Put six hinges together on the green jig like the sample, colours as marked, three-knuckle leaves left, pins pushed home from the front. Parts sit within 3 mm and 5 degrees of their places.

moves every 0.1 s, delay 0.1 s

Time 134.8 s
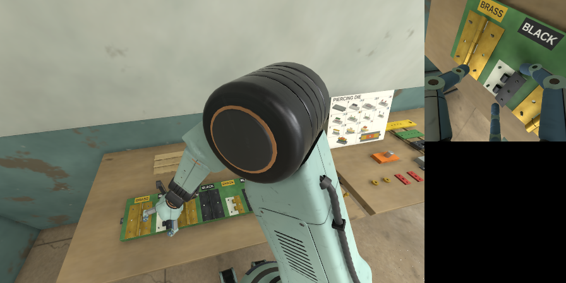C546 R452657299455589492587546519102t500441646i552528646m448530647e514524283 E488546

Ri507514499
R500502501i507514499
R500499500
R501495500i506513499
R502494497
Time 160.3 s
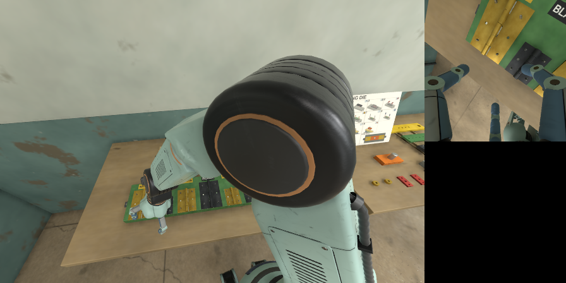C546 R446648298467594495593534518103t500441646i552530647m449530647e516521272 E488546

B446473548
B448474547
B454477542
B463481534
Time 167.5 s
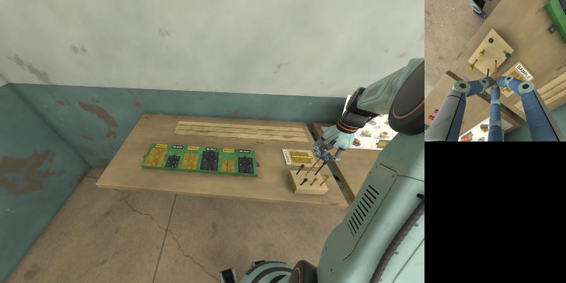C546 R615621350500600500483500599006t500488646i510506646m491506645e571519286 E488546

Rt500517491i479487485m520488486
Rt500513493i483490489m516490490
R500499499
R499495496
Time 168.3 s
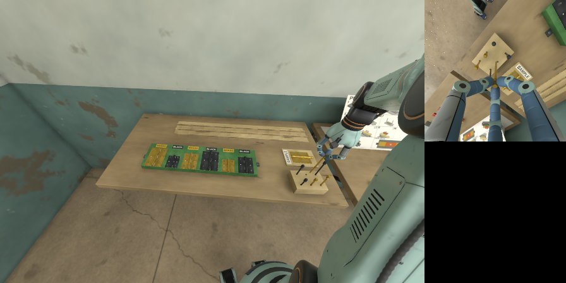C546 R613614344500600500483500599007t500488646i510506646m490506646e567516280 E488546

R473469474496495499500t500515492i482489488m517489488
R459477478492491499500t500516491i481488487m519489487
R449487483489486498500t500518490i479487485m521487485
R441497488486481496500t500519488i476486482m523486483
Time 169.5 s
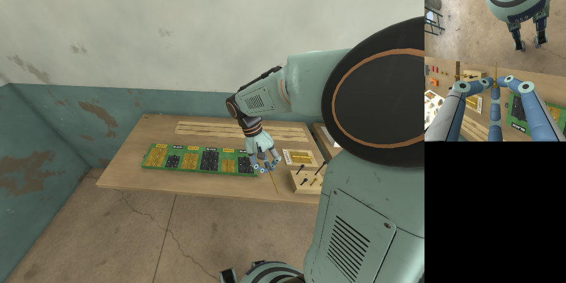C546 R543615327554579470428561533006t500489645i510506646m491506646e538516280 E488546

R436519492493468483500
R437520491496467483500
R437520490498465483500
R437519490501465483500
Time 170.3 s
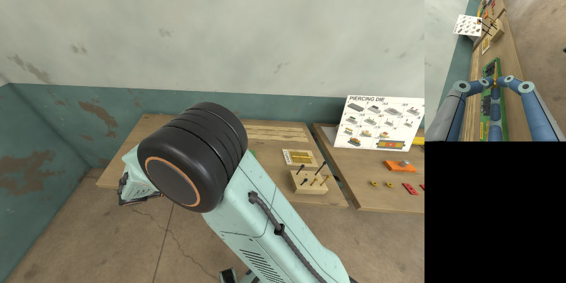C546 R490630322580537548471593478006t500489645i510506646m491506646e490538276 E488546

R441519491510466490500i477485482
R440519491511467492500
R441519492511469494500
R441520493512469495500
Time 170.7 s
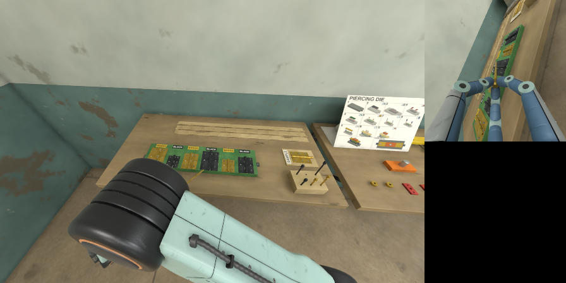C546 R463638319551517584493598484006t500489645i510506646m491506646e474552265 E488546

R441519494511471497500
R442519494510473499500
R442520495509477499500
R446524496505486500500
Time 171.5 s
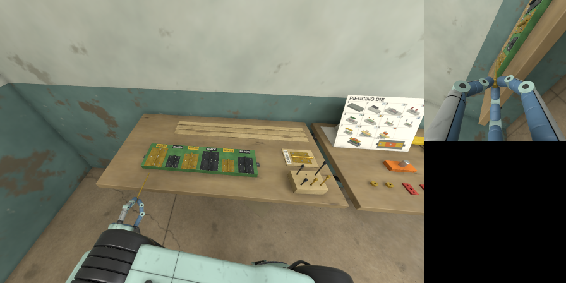C546 R419658314510500600500600500006t500489645i510506646m491506646e460584255 E488546

R497515504
R499508503
hold
hold
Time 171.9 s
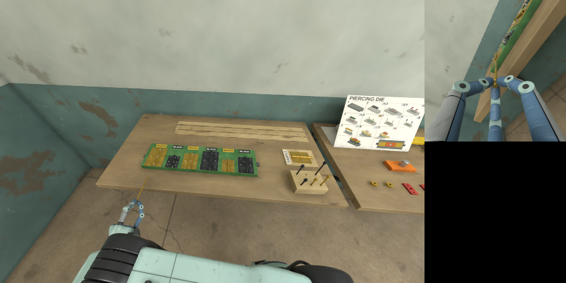C546 R418662315509500600500600500006t500489645i510506646m491506646e459589255 E488546

hold
R501500500
hold
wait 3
R500500506
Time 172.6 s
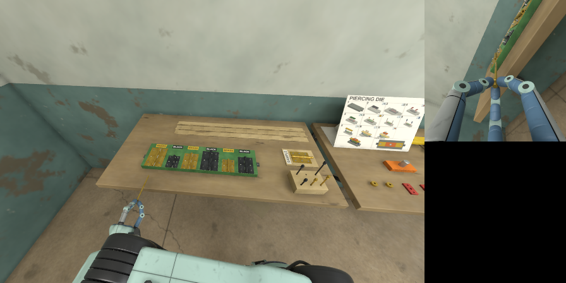C546 R418662315509500600500600500006t500489645i510506646m491506646e459589255 E488546

R500500512
R501500517
R501499520
R500499521
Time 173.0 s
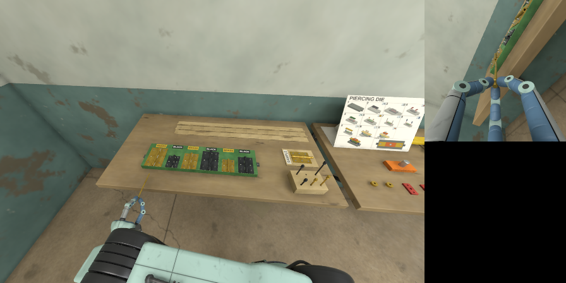C546 R419662321509500600500600500006t500489645i510506646m491506646e460589259 E488546

R500500518
R501500513
R501500510i477485482m522485483
R500500508
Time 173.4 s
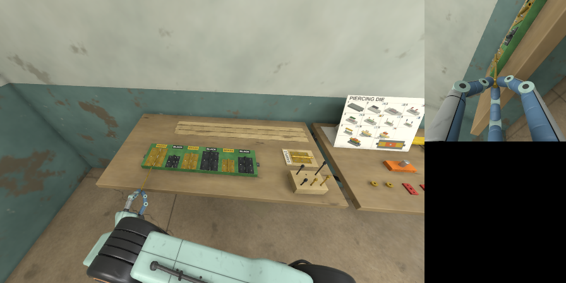C546 R419662328509500600500600500006t500489645i510506646m491506646e461589263 E488546

R499501506
R499501505
R499501505
R500500505
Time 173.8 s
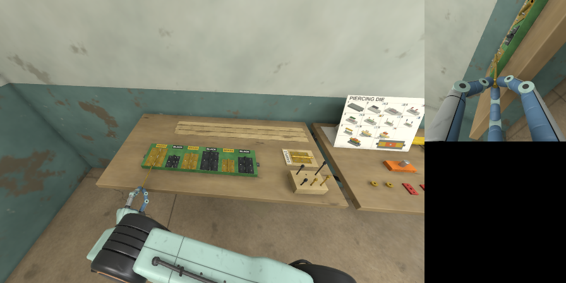C546 R418662330509500600500600500006t500488645i510506646m491506646e461590265 E488546

R500500504
R500500503
hold
hold
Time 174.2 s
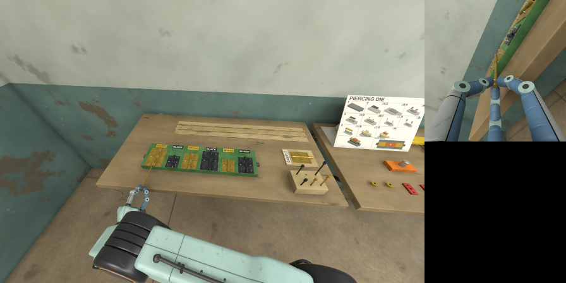C546 R418662332509500600500600500006t500488645i510506646m491506646e461590266 E488546

hold
R501500503
R502501506
R502501510498500500500
R502501514497500500500
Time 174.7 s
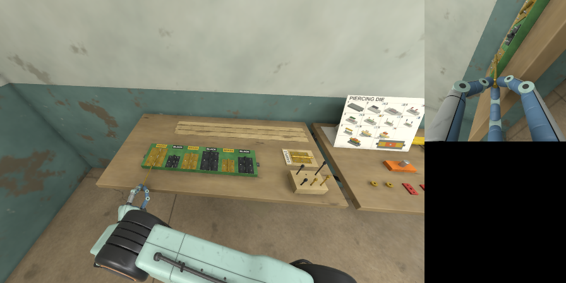C546 R419662334509500600500600500006t500488645i510506646m491506646e461590267 E488546

R502500519495500501500
R502500522493500501500
R502499525491500501500
R502499526491500501500
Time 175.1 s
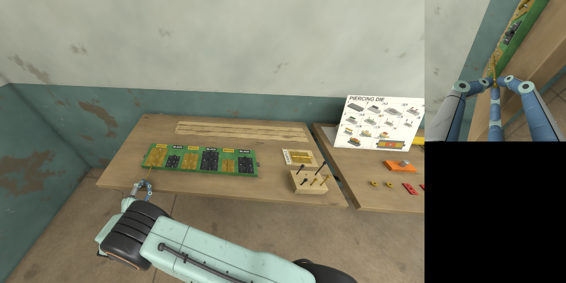C546 R420663342509509599499600491006t500489645i510506646m491506646e464586273 E488546

R502498526491500501500
R502500527492500501500t500519490i476486482m523486482
R502500526494500501500
R502500524496499500500
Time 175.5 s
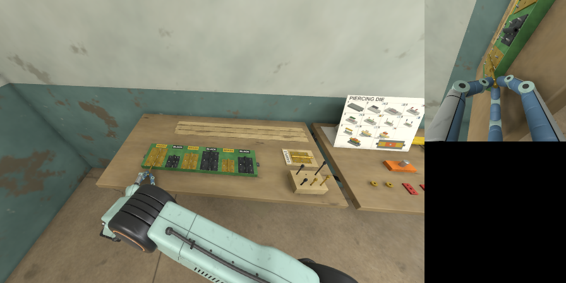C546 R420662353510520597498598480006t500488645i510505646m491506645e467582279 E488546

R502500520
R501501515
R500501510
R500501506
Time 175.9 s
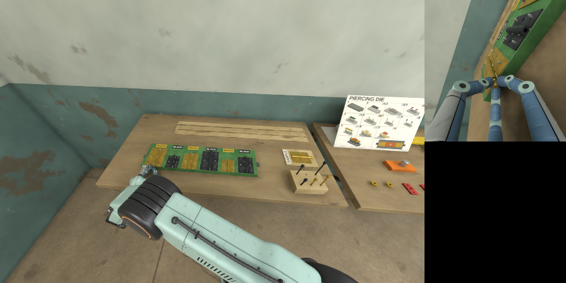C546 R421662361509522597498597478006t500489645i511505646m491506645e468582282 E488546

R500501506
R500501507
hold
hold
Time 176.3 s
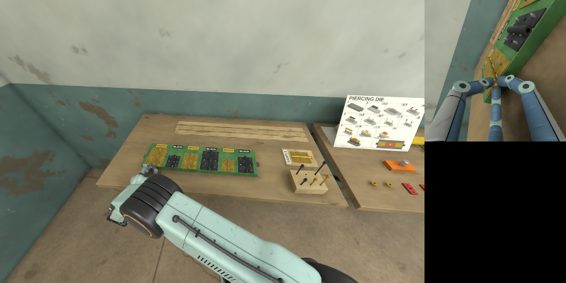C546 R421662361509522597498597478006t500489645i511506646m492507645e469582283 E488546

hold
R499502503t500509495i486492492m512491492
R499502501t500499500i499500500m501500500
Rt500498500i502501500m498501500
Rt500496500i503502500m496502500
R500501501
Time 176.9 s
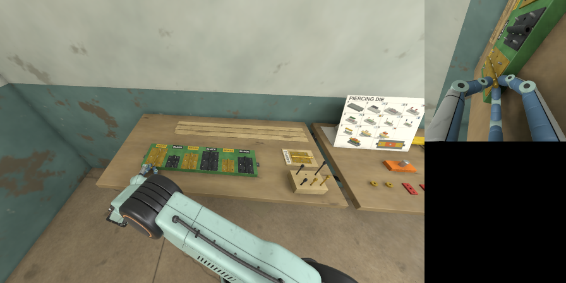C546 R421663361509523597498597477011t500486645i513506646m490508645e469582283 E488546

R500500500i502502500
R500500499i502502500m499501500
R500499498i502502500
R499498494
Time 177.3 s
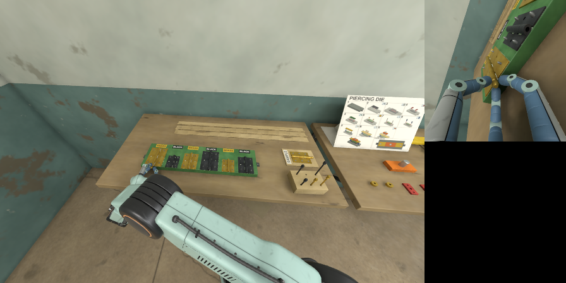C546 R421663361509523597498597477016t500484645i515508646m488509646e469581282 E488546

R499497490m498501500
R498497485t500499501i501501501m497500501
R498497484t500498502m497500501
R499498490
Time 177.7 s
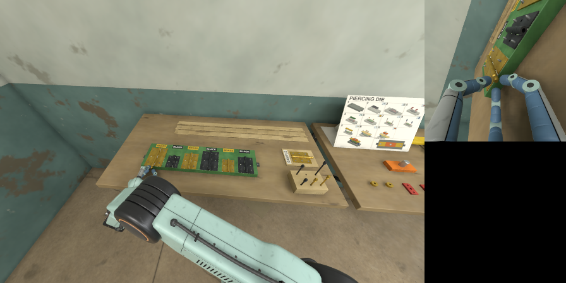C546 R421661355509523597498597477019t500483646i516509647m485509646e468579279 E488546

Rt500498501
Rm499500500
R500500500
Rm499500500
R500496500
R500490500
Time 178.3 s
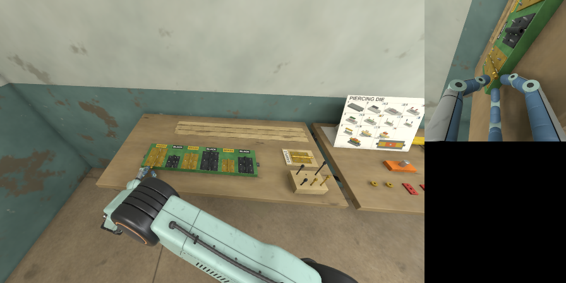C546 R421661354509523597498597477021t500481647i516510647m484509646e468579279 E488546

R500483500
R500478500
R500481500
R500487500
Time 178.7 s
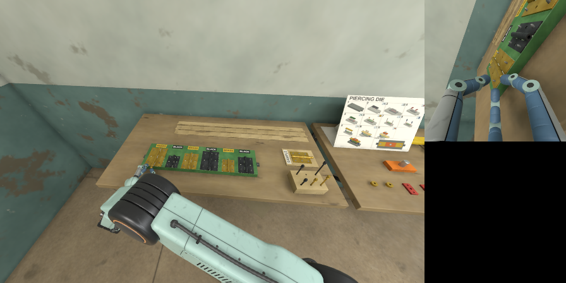C546 R421653354509523597498597477021t500481647i516510647m484509646e469572278 E488546

R500494500
hold
hold
hold
B499497500
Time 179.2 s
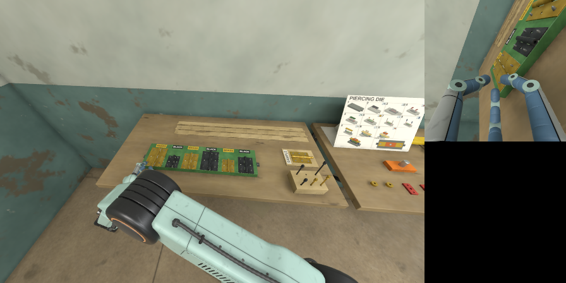C546 R421651354509523597498597477021t500481647i516510647m484509646e470571278 E488546

B497491500
B494485500
B491479501
B489474501
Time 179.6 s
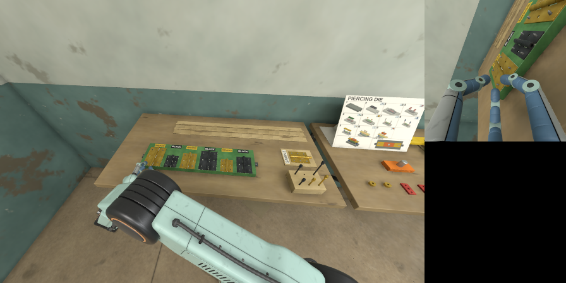C546 R421651354509523597498597477021t500481647i516510647m484509646e471571278 E488546

B487471501
B486467500
B485465501
B485464501
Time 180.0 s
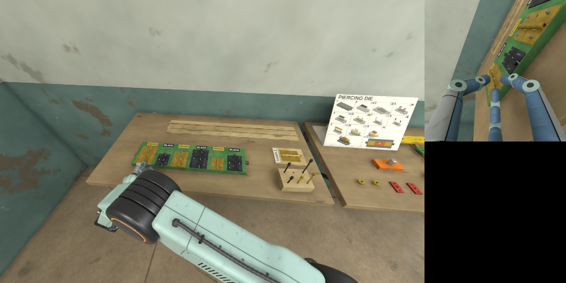C546 R421651354509523597498597477021t500481647i516510647m484509646e472571278 E488546

B486466501
B486467501
B487470501
B489474500
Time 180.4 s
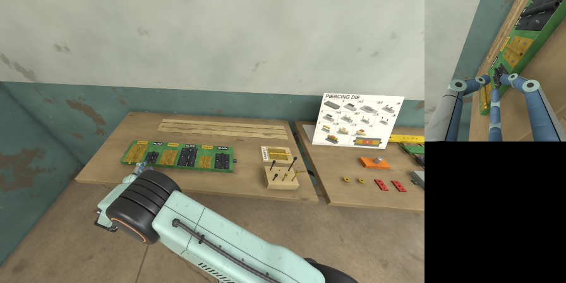C546 R421651354509523597498597477021t500481647i516510647m484509646e471571278 E488546

B491478500
B493483500
B495489501
hold
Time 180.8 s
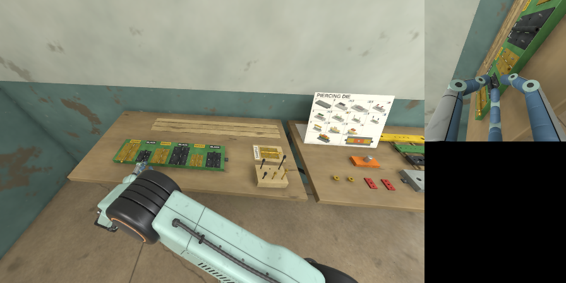C546 R420651354509523597498597477021t500481647i516510647m484509646e470571278 E488546

hold
hold
hold
R501499500
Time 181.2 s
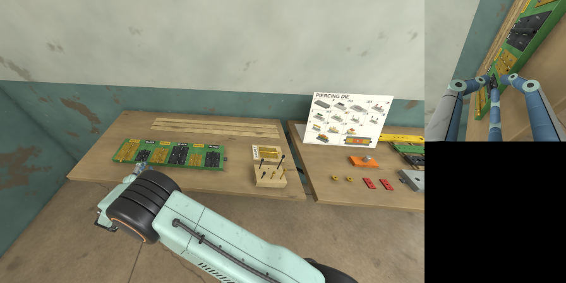C546 R421651354509523597498597477021t500481647i516510647m484509646e470571278 E488546

hold
hold
hold
R501495498
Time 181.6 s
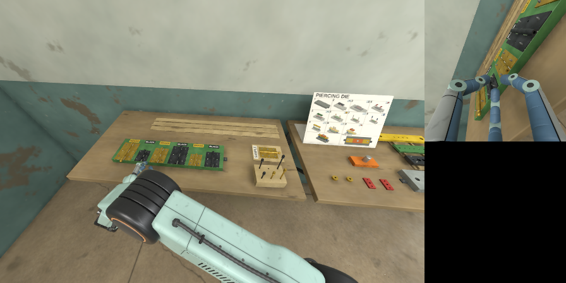C546 R421651354509523597498597477021t500481647i516510647m484509646e470571278 E488546

R502489497
R508482495499502500500
R516477494497505499500
R531476495494511497500
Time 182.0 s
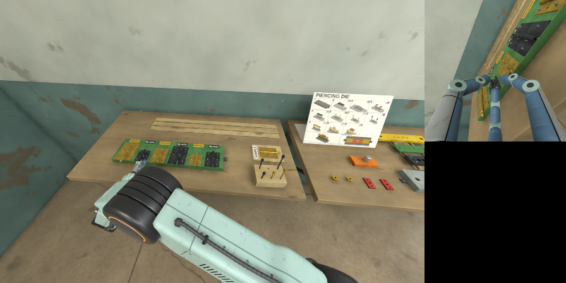C546 R424644352512524596498597476021t500481647i516510647m484509646e472563277 E488546

R544478497490518496500
R554484501486524496500
R560489504483527497500
R563492505481529499500
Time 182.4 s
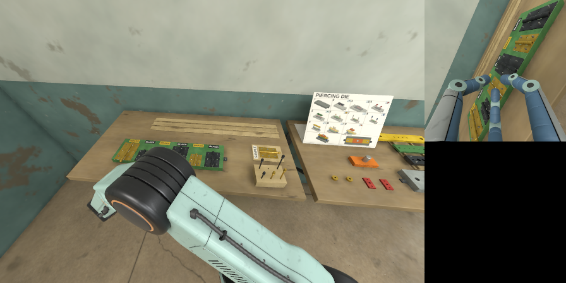C546 R447637352542540582493591459021t500481647i516510647m484509646e480552280 E488546

R561493505480530502500
R562493506480531505500
R562493506480530508500
R565492506480530512500
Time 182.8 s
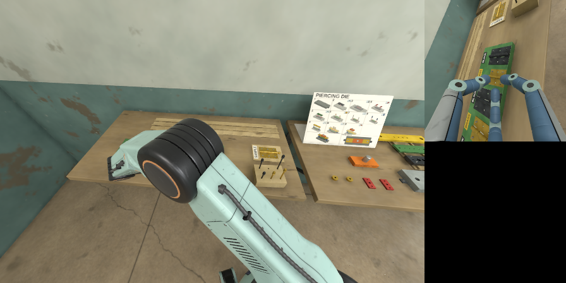C546 R475634353566562543466575444021t500481647i516510647m484509646e493544289 E488546

R565492507483530515500
R566492507486529518500
R565493506489527520500
R565492505493525521500
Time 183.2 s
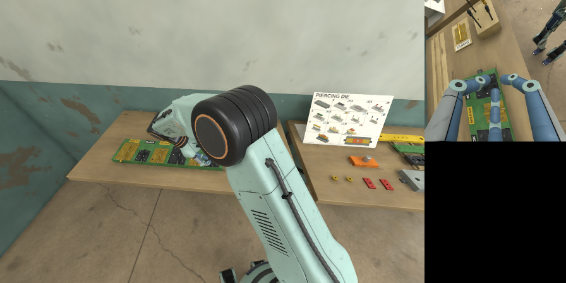C546 R502632354556583501427549453021t500481647i516510647m484509646e514534297 E488546

R566492504497524521500
R566493504501522521500
R566493504504521520500
R565493503506519517500
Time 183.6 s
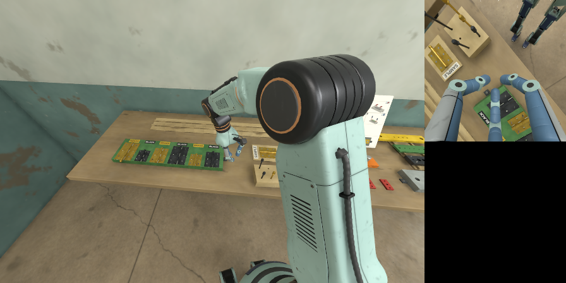C546 R530629356524596487404522482021t500481647i516510647m484509646e536523293 E488546

R564493502508517515500
R565493502510515513500
R564494502510513510500
R562497502507508506500
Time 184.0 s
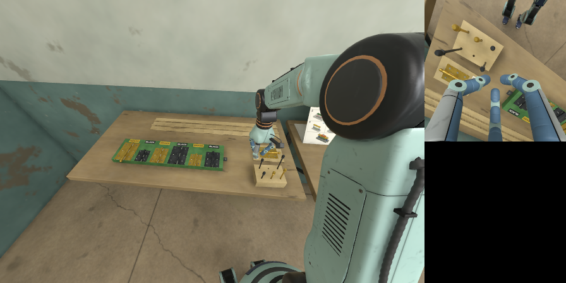C546 R557626357502600498400502507021t500481647i516510647m484509646e551517286 E488546

R556499502503504502500
R547502503
R537504502
R525504501
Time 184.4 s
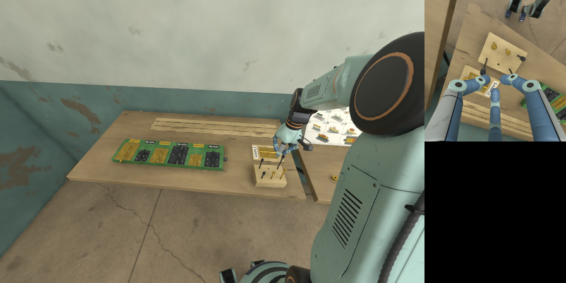C546 R578627358499600500401499510021t500481647i516510647m484509646e558518287 E488546

R514503500
R506502500
hold
hold
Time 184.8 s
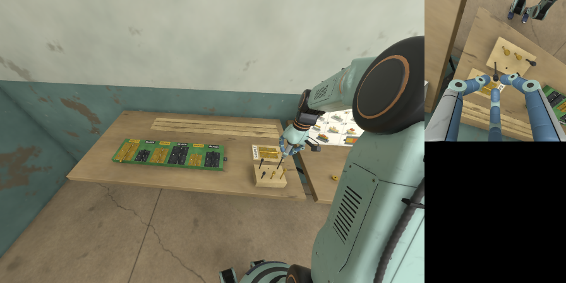C546 R582628358500600500401500510021t500481647i516510647m484509646e560519288 E488546

hold
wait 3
R499505502
R497510503
R498512502
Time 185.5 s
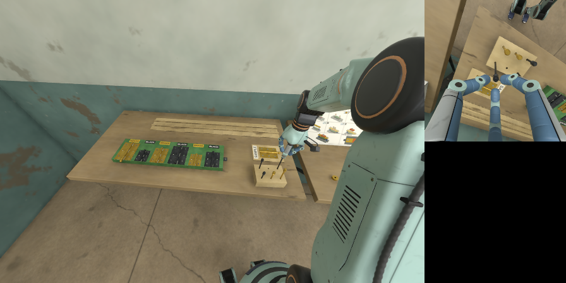C546 R581630359500600500401500510021t500481647i516510647m484509646e560520290 E488546

R499512501t500506500i495497500m504498500
R500510500
R500506500t500506500i495497500m504498500
Rt500506499i495497499m504498500
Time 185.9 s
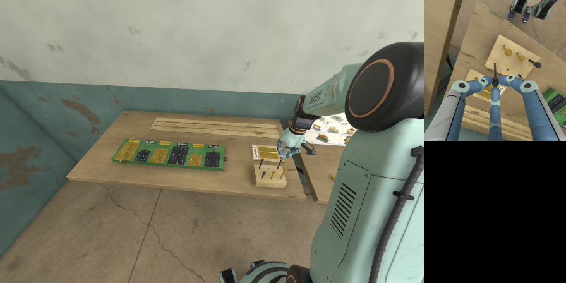C546 R581634359500600500401500510012t500487647i512507647m487508646e560521292 E488546

Rt500506499i495497499m504498500
Rt500501499i498499499m501499499
R500501500t500508495i488493493m510494493
Rt500516490i479487485m520488486
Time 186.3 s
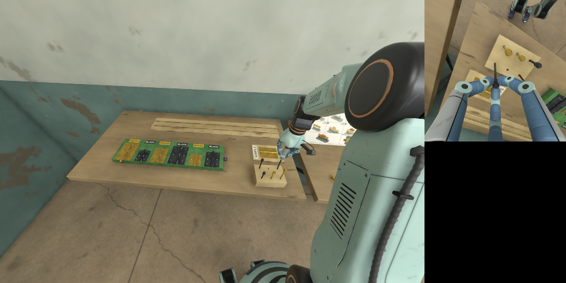C546 R581634359500600500401500510009t500488647i511507647m488507646e560521292 E488546

R500500500t500521487i474484479m525485481
R500499500t500518490i477486484m522487485
R500497500t500514493i482489488m517490489
R500494500
R500491500
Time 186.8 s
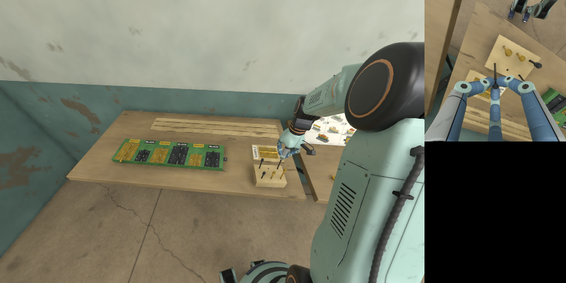C546 R581633359500600500401500510007t500489646i510506646m489506646e560521291 E488546

R500486500
R500481500
R500477500
R500477500
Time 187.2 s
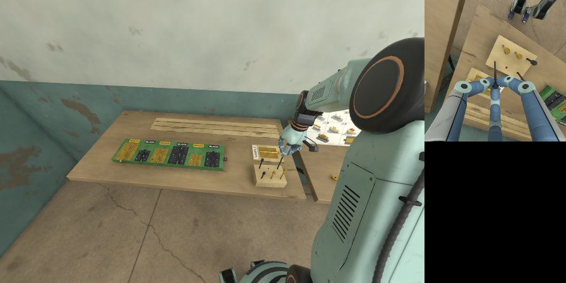C546 R581627359500600500401500510007t500489646i510506646m489506646e559518288 E488546

R500485500
hold
hold
hold
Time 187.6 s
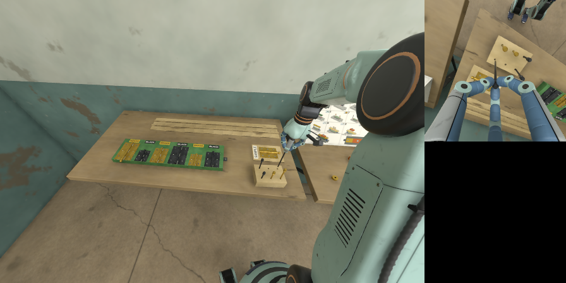C546 R581622359500600500401500510007t500489646i510506646m489506646e559517286 E488546

R500495500
R499488499
R496478498
R491471497499499500500
